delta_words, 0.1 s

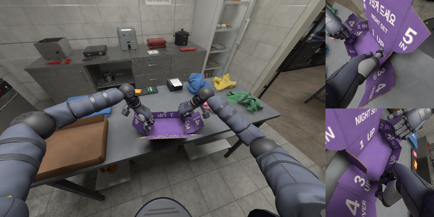R 145 526 463, 18 95 25, -98 18 3, 0, tips 18 38 106, 20 50 106, 7 44 68, -10 41 61, -22 40 55. L -129 510 395, -33 94 0, -94 -33 -2, 0, tips 64 -96 79, 23 -81 105, 5 -84 111, -13 -79 106, -31 -69 91. Base. Camera 1418, 0 70 72, 100 0 0

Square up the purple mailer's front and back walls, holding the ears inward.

R down 4 away 1 tipaway 0t500501499i500501501m500500500r500500500l500499500 L right 1 down 6 away 9 tipaway 0t500499500i500500500m500500500r500500501l500499501 B500500500
